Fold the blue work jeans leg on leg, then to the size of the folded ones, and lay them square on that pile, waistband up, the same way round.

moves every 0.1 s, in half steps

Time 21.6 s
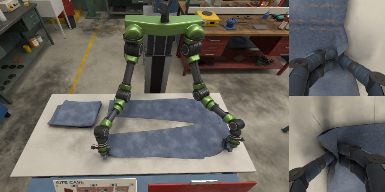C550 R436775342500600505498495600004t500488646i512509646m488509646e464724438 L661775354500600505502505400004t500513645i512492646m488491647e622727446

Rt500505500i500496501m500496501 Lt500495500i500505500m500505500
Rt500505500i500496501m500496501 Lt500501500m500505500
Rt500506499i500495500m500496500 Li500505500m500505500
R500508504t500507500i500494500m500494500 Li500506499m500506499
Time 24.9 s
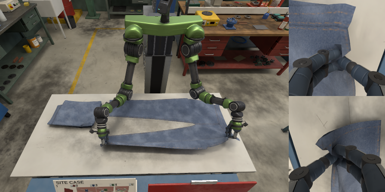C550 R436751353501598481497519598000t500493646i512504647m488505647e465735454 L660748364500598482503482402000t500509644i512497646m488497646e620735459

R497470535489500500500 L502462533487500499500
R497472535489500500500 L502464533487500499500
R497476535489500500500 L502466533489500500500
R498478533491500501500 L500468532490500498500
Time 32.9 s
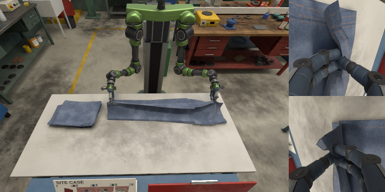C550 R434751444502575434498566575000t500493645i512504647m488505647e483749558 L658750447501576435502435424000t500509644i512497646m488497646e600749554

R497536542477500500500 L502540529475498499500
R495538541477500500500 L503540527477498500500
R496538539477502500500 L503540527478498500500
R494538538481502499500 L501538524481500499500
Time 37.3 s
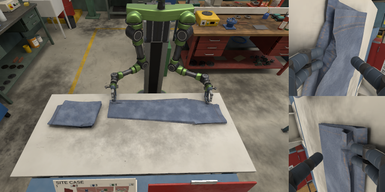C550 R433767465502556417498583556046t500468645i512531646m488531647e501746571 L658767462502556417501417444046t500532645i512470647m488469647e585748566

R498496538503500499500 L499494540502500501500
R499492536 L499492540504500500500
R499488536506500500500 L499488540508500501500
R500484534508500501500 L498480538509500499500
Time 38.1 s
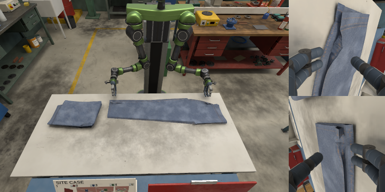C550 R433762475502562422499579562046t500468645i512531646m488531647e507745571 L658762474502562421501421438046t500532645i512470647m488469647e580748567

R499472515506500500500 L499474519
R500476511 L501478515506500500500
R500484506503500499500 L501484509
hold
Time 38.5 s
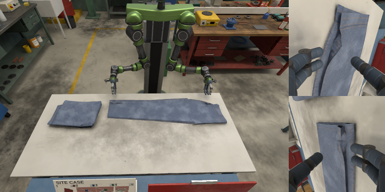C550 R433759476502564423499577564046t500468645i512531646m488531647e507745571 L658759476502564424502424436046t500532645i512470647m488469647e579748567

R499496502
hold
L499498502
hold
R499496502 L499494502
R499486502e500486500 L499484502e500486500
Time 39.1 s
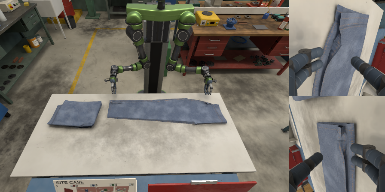C550 R433758477502564423499577564046t500468645i512531646m488531647e507745571 L658758476502565424502424436046t500532645i512470647m488469647e580748567

R499468502e500468500 L499468502e500468500
R499450502e500452500 L499450502e500452500
R499436502e500444500 L499436502e500444500
R499430502e498442499 L499430502e503442499
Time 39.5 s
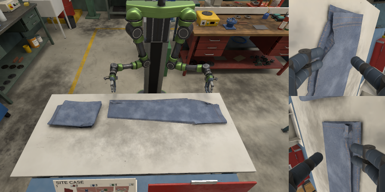C550 R433750477502564423499577564046t500468645i512531646m488531647e507739571 L658750476502564424502424436046t500532645i512470647m488469647e580742567

R500434500e500442500 L500434500e500442500
R500438500e500442500 L500438500e500442500
R500442500e500442500 L500442500e500442500
R499442502e500442500 L499444502e500442500
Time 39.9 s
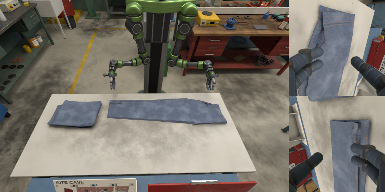C550 R433740476502564423499577564046t500468645i512531646m488531647e507730571 L658740476502564424502424436046t500532645i512470647m488469647e580733567

R499442502e500442500 L499444502e500442500
R499446502e502442501 L499446502e500442500
R499454502e502442501 L499454502e497442501
R499470502e502456501 L499470502e497458501
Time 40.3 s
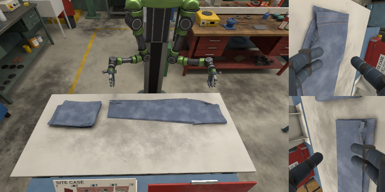C550 R433732477502564423499577564046t500468645i512531646m488531647e507720571 L658732476502565424502424436046t500532645i512470647m488469647e580723567

hold
hold
hold
R499504497503496503500 L498494495500504496500
R498512493506492507500 L495492490500508494500
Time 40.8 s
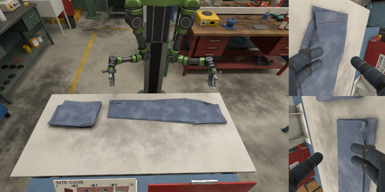C550 R433731477502564423498577564046t500468645i512531646m488531647e507717571 L658731476502565424501424435046t500532645i512470647m488469647e580720567

R496520488508488512500 L493488484502512490500
R494526487508488512500 L493488480504516489500
R495530485509486514500 L492486477506518485500
R494532483511484515500 L489486474505520482500
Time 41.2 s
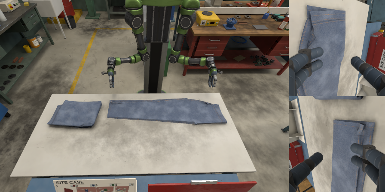C550 R432735474503568427489573567046t500468645i512531646m488531647e503718569 L657730473500566425492425434046t500532645i512470647m488469647e583721566

R493534480512480518500 L487484473505520481500
R493536480514478518500 L485484473505522481500
R491538479514476518500 L484480470506524479500
R492538477515474521500 L484480468506526479500
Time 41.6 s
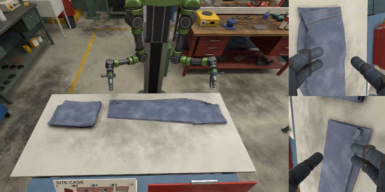C550 R431741471504573432474566570046t500468645i512531646m488531647e497720567 L655727468499568427476429434046t500532645i512470647m488469647e587721564

R492540476515472521500 L483478466505528476500
R491538473515472523500 L481478465505528476500
R491538473515470521500 L480476464506530474500
R489538472515468521500 L478476463506530474500
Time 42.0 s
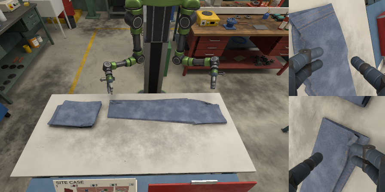C550 R430748467504579439456556570046t500468645i512531646m488531647e490721563 L652724462497571430457435437046t500532645i512470647m488469647e593721560

R490536470517468524500 L478472463506530472500
R490536470517466524500 L476472463504530474500
R491532469517466524500 L476472463504532472500
R492530471515464523500 L474470462504532472500
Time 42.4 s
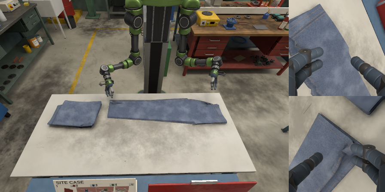C550 R428754462504585448437543565046t500468645i512531646m488531647e481721557 L648720456496573432438445444046t500532645i512470647m488469647e600721555

R493526469515462521500 L473470464504532472500
R493524469515462521500 L472468466504532472500
R493520469515462521500 L472468466504530474500
R494518470514464520500 L472468468504530474500
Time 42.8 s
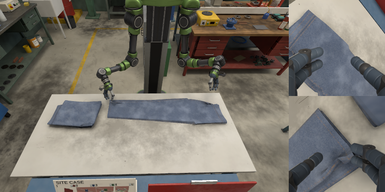C550 R427759457504590456420529553046t500468645i512531646m488531647e474721549 L643716450497576435421458455046t500532645i512470647m488469647e605720549

R496514471512464518500 L472468468504530474500
R496512471513464516500 L473466470502530473500
R497508473513464516500 L472466472501528475500
R497506473513464516500 L471468474501526475500
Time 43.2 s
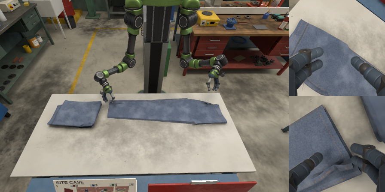C550 R426761452503593464409517538046t500468645i512531646m488531647e468719542 L639711445498577437409471469046t500532645i512470647m488469647e609718542

R499502476512466513500 L473468475502524477500
R499500476512468513500 L474468477502524477500
R500498478511470511500 L476470478502522479500
R502496479511472511500 L476470480501522481500
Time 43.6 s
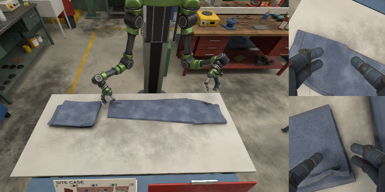C550 R426762448502596470403508521046t500468645i512531646m488531647e463716535 L635706441499578438403484481046t500532645i512470647m488469647e612716535

R503494482509474510500 L477472482500520483500
R503494482509476510500 L478474485500518483500
R502494484508478507500 L482476486499516485500
R501492485507480505500 L483476489501514487500
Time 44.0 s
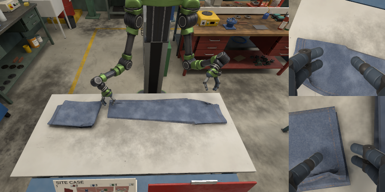C550 R426761445500597476400502507046t500468645i512531646m488531647e461714529 L631702437500578438401494491046t500532645i512470647m488469647e613714530

R502492488507482505500 L485480490501512487500
R504492491505484504500 L487482491500510489500
L491488495
R501496498
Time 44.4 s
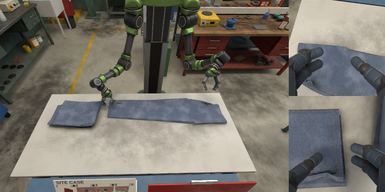C550 R427760443500598479400500498046t500468645i512531646m488531647e459712525 L629699436502578438400500497046t500532645i512470647m488469647e613713526

R500498500502498501500
hold
hold
hold
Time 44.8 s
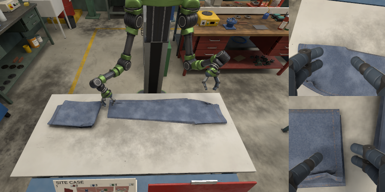C550 R427760443500598479400500498046t500468645i512531646m488531647e459712524 L629699436502578438400500497046t500532645i512470647m488469647e613713526

R501502503
R501504503503500499500
R501512503505500498500
R501518503508500497500
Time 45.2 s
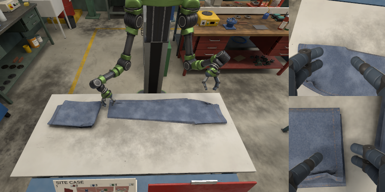C550 R427762443501598481400500498046t500468645i512531646m488531647e459712524 L629699435502578438400500497046t500532645i512470647m488469647e613713526

R502524501510500497500
R502530501512500496500
R504534501514500497500
R503538503517498496500
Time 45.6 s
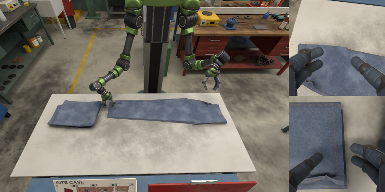C550 R427767443503599488400503498046t500468645i512531646m488531647e457710521 L629699435502578438400500497046t500532645i512470647m488469647e613713526

R504536501517498496500
R504536501515500495500
R504532501512500496500
R503528503512500496500
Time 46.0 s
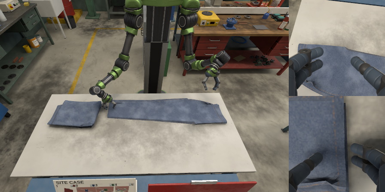C550 R428773443506600496400505497046t500468645i512531646m488531647e455707517 L629699435502578438400500497046t500532645i512470647m488469647e613713526

R501518503
R501512503507500498500
hold
hold
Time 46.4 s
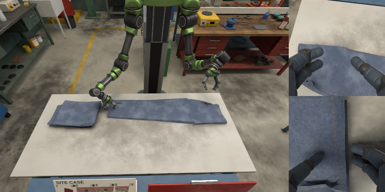C550 R428775443507600500400507498046t500468645i512531646m488531647e454705514 L629699435502578438400500497046t500532645i512470647m488469647e613713526

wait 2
R504504501499500502500t500504500i500495500m500495500
R506508502499500504500
R507508503t500504500i500495500m500495500
R507508503t500504500i500495500m500495500
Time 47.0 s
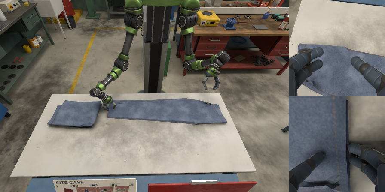C550 R428775443505600500400505497039t500470645i512526646m488527647e454706514 L629699436502578438400500497046t500532645i512470647m488469647e613713526

R507506503t500504500i500495500m500495500
R507506503t500504500i500495500m500495500
R507506503t500504500i500495500m500495500 L497498501
R509506504t500504500i500495500m500495500
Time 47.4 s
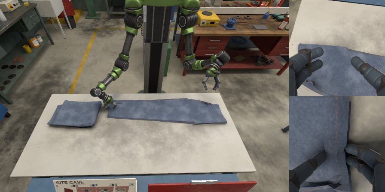C550 R429775443505600500400505498031t500474645i512522647m488522647e455706515 L629699436502578438400500497046t500532645i512470647m488469647e613713526

R509506504t500504501i500495500m500495500
R509506504i500495500m500495500
R507506503t500504501i500494500m500495500
R509508504t500504501i500494500m500494500
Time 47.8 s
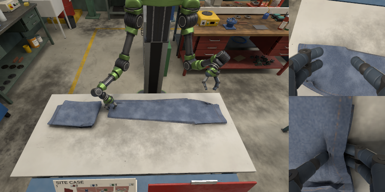C550 R431775443505600500400505498022t500478645i512518647m488518647e456707515 L629699436502578438400500497046t500532645i512470647m488469647e613713526

R509508504t500504500i500493499m500494499
R509508504t500505500i500493499m500494499
R507508503t500505500i500493499m500494499
R507508503t500499500i500493499m500494500
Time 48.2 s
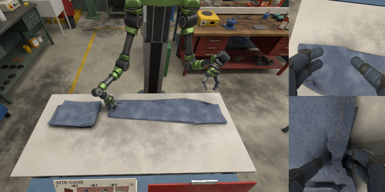C550 R432775443505600500400505497014t500483645i512514647m488513647e456707516 L629699436502578438400500497046t500532645i512470647m488469647e613713526

Ri500493499
Ri500493499m500494499
Ri500493499m500494499
Rt500498501i500493499m500494500
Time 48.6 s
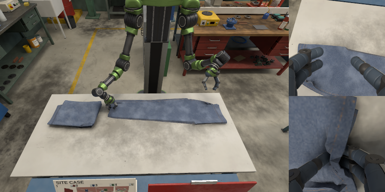C550 R432775443505600500400505498010t500482645i512509648m488509647e457707516 L629699436502578438400500497046t500532645i512470647m488469647e613713526

Ri500492499m500494500
Rt500498501i500492499m500493499
Rt500500501i500496498m500497498
Rt500511496i500489494m500489495
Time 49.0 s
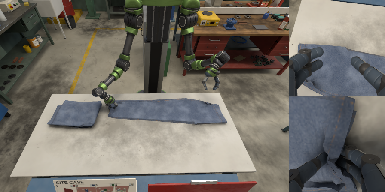C550 R432775443505600500400505498009t500480645i512506648m488506648e457707516 L629699436502578438400500497046t500532645i512470647m488469647e613713526

Rt500522490i500481489m500482490
R503508503t500528485i500476486m500476486
Rt500525487i500480488m500477487
Rt500524489
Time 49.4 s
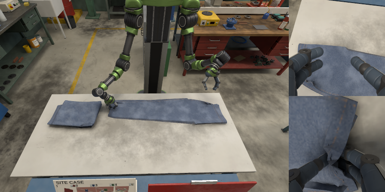C550 R433775443505600500400505498000t500485642i512501645m488503646e457707516 L629699436502578438400500497046t500532645i512470647m488469647e613713526

R501506503t500523489
R501500503497500501500
R503492503495500502500
R503484503490500503500
R505474504488500504500m500479488
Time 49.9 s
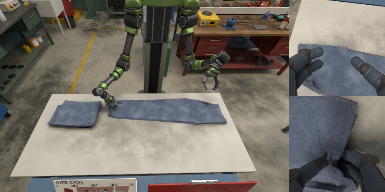C550 R433774443504600498400504498000t500486642i512501645m488503646e458709517 L629699435502578438400500497046t500532645i512470647m488469647e613713526

R507466505486500503500
R509458505483500504500
R510454506481500504500
R513450505481500505500
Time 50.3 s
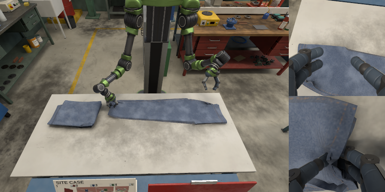C550 R434769443502600490400502497000t500486642i512501645m488502646e461712523 L629699435502578438400500497046t500532645i512470647m488469647e613713526

R516446504480502507500
R520444503481502510500
R526442506481502510500
R530440505483502511500
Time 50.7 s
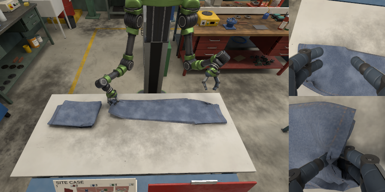C550 R436761444498598480400497498000t500486642i512501645m488502646e465715529 L629699435502578438400500497046t500532645i512470647m488469647e613713526

R535440505483502511500
R539442504484504513500
R542446503486504514500
R544450504491504513500
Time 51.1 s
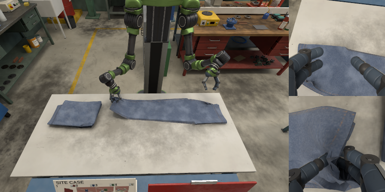C550 R442751444490595470401490501000t500486642i512501645m488502646e470718534 L629699436502578438400500497046t500532645i512470647m488469647e613713526

R545454505493504512500
R546456503495504513500
R548462504496504511500
R546464503496504511500
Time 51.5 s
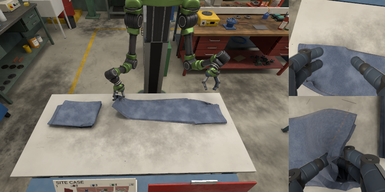C550 R449744444483593468401483503000t500486642i512501645m488502646e474719537 L629699435502578438400500497046t500532645i512470647m488469647e613713526

R544468504496504509500
R542472503496504509500
R537478504499504508500
R531482503498502506500
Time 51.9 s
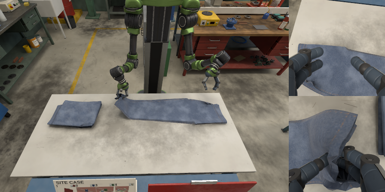C550 R456739444476591467403477506000t500486642i512501645m488503646e477719539 L629699436502578438400500497046t500532645i512470647m488469647e613713526

R521488502
R512492502499500502500
hold
hold
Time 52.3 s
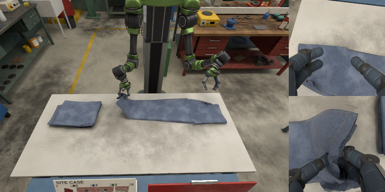C550 R459738444475591466403475506000t500486642i512501645m488503646e478720540 L629699435502578438400500497046t500532645i512470647m488469647e613713526

hold
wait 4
R507496503499500502500
R518492503499502504500
R529488503500502506500
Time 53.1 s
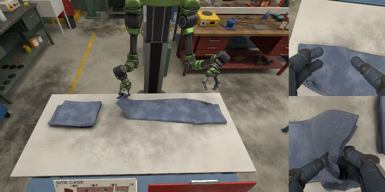C550 R460737444474590466404475506000t500486642i512501645m488503646e478720540 L629699435502578438400500497046t500532645i512470647m488469647e613713526

R535486503500502506500
R540484503502502507500
R546482503502504507500
R549482502501504509500
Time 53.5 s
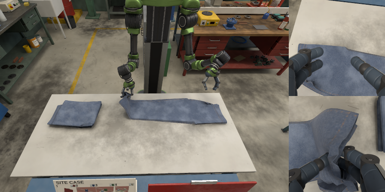C550 R467735444469589468405470508000t500487642i512501645m488503646e480720540 L629699436502578438400500497046t500532645i512470647m488469647e613713526

R552482503501504509500
R557484503500504511500
R561486504500504511500
R565488504500504511500
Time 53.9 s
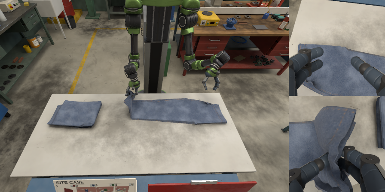C550 R475733444464588469407465510000t500487642i512501645m488503646e482720539 L629699435502578438400500497046t500532645i512470647m488469647e613713526

R568490503499504513500
R572494502501504513500
R574498503503504514500
R578500504503504514500
